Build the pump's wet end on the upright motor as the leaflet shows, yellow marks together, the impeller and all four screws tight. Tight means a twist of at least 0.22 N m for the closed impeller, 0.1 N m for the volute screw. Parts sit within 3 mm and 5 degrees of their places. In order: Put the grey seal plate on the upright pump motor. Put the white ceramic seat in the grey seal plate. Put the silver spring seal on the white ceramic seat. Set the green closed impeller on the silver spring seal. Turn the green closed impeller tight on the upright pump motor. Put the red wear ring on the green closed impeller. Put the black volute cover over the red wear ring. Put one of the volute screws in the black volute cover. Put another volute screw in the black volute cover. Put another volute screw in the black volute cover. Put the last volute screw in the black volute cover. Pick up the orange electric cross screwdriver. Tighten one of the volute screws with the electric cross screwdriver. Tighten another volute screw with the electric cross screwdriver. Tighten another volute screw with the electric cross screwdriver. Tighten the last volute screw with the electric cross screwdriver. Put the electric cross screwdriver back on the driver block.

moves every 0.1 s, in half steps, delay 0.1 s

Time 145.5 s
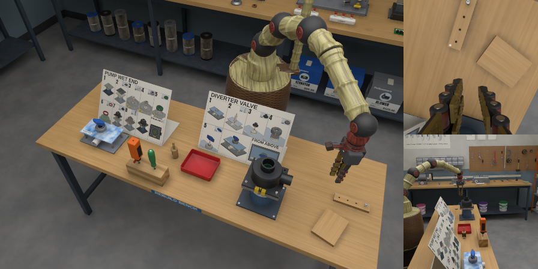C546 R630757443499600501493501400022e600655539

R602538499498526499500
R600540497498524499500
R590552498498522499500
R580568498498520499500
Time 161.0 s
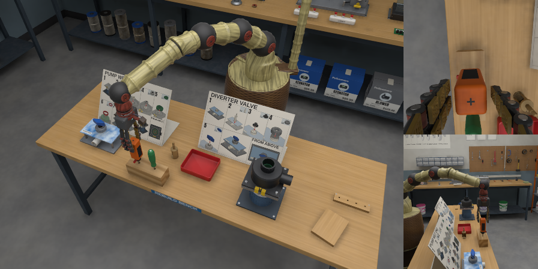C546 R420762491501600500541499591059e497671559

R503544502
R502526501
R503510502
hold
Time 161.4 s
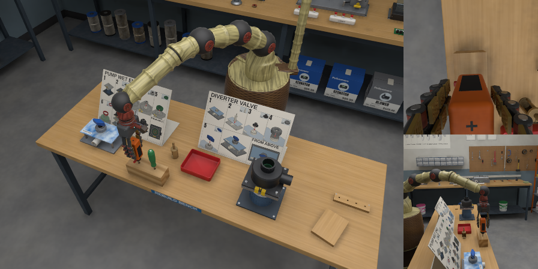C546 R420771491502600501542499591059e496674558

hold
hold
hold
hold
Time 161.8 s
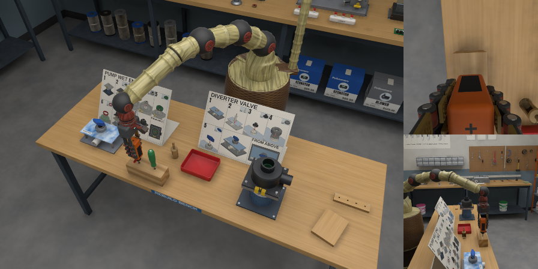C546 R420772491501600500542499591042e496674558

hold
R502484504
R502466504
R502434501
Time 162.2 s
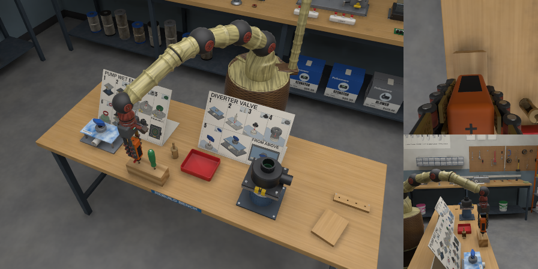C546 R420771491502600501541499591041e496674558

R503406502
R507384500
R513380499
R526380494
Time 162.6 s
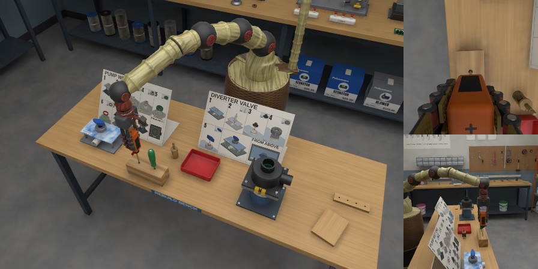C546 R421755491501600500541499591041e499667560

R538386488
R550392484
R560398481
R575416474
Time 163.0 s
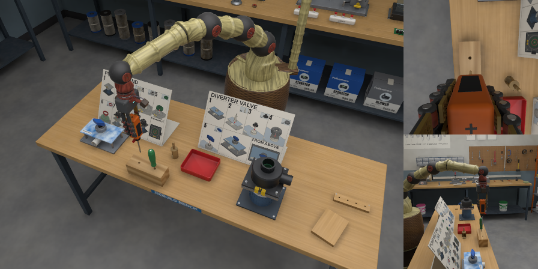C546 R427732489501600500541499591041e504658561

R588434469
R602458464500500500500
R608476462
R611486461
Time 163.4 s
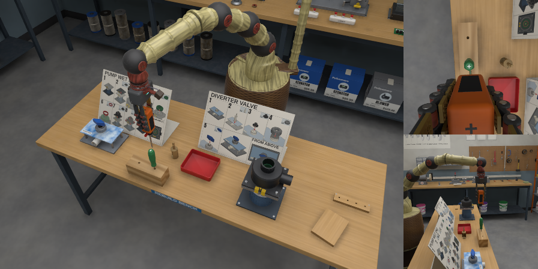C546 R445719482501600500541499591041e515647560

R610490463
R608490462
R608490462
R608488462
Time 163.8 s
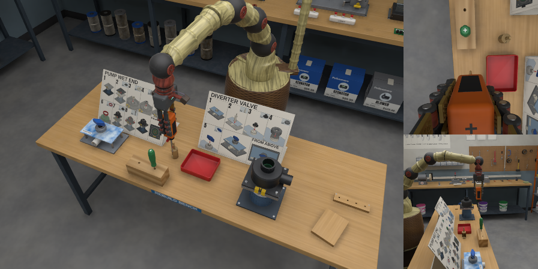C546 R467718473500600501542499591041e528640559

R610490463
R610490463
R611490461
R611490461498500499500
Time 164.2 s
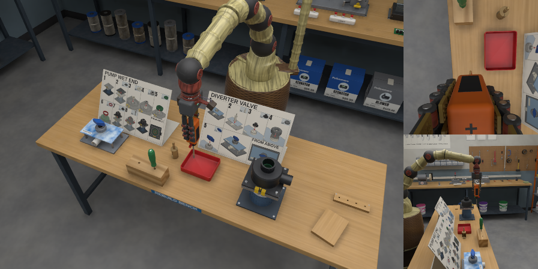C546 R490717465500600501542499591041e538636558

R608490462
R608488462
R608490462
R608490462
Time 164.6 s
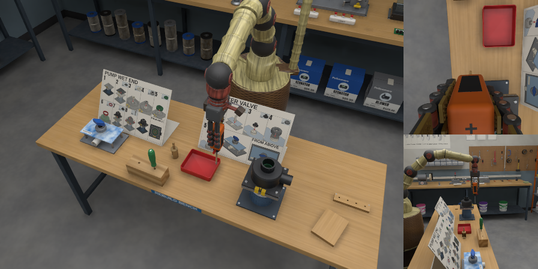C546 R513716456501600500542500591041e548635555

R608490462
R610490463
R610492463
R608492462
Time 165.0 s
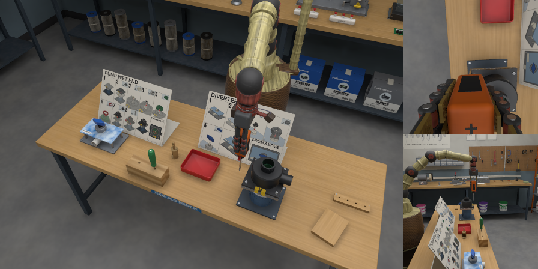C546 R538715446500600500542499591041e559637549

R608496462
R605506462
R598520466
R573546476
